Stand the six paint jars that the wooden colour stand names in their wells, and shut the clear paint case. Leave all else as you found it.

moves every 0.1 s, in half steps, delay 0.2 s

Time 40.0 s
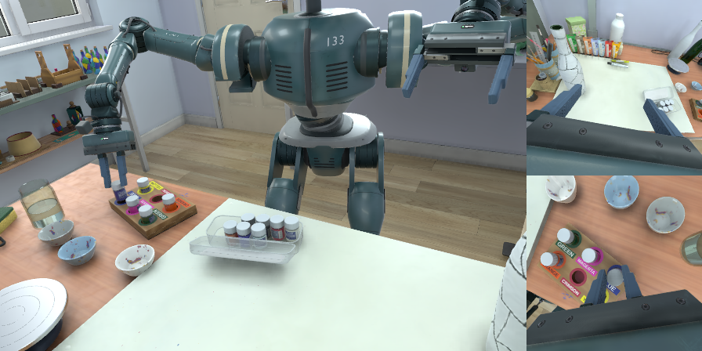C529 R399605459502591458400500495027e404533554 L564546396450553432421503561110e656537468

R500522500500500500513
R500514500
hold
hold
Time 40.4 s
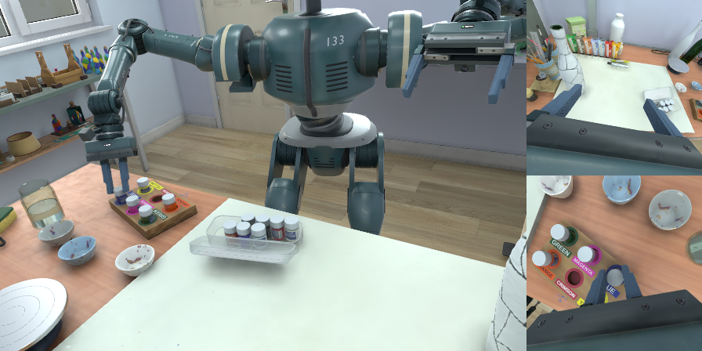C529 R399610459502591458400500495035e403534552 L564546396450553432421503561110e656537468

hold
hold
R500478500
R504454499
R526438488500492500500
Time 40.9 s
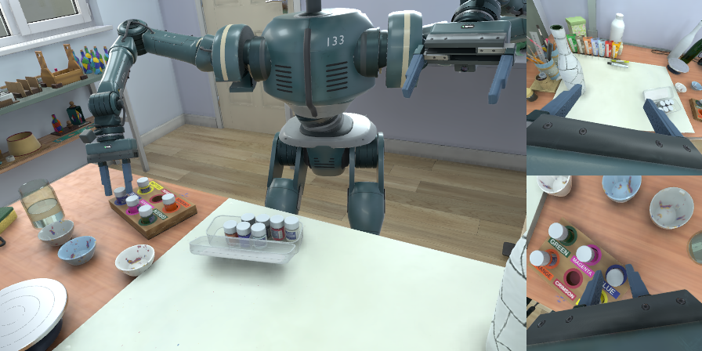C529 R399611459502591458400500495040e403534552 L564546396450553432421503561110e656537468

R551436474500484500496
R576458462500478500500
R593486455500474500500
R599500454500472500500
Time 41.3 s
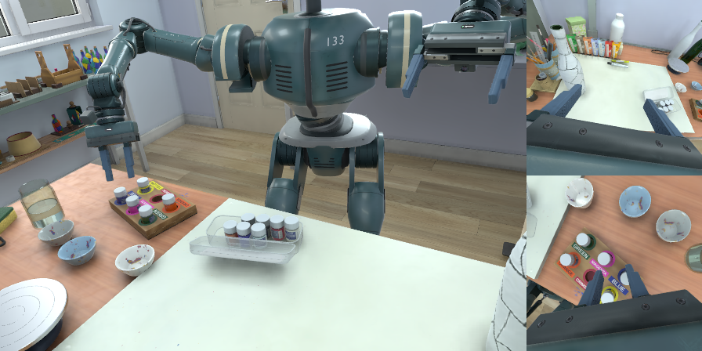C529 R406598456505591458401500488037e404533553 L564546396450553432421503561110e656537468

R599500454500472500500
R601500453500470500500
R602500450500470500500e490618398
R600500451500472500500e506598388
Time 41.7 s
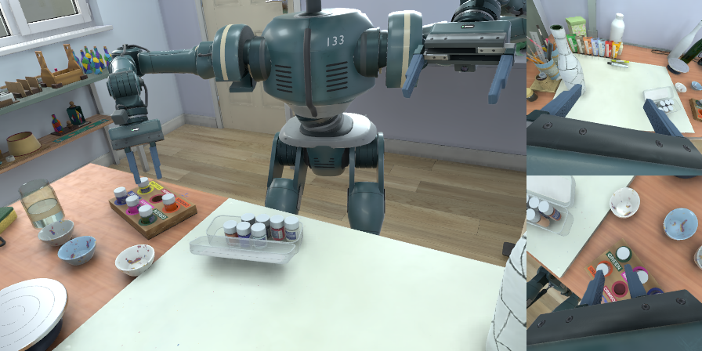C529 R427597446513591460405500468036e398550542 L564546396450553432421503561110e656537468

R601500453500472500500
R599500454499472498500
R601500453499470498500
R601500453500470500500
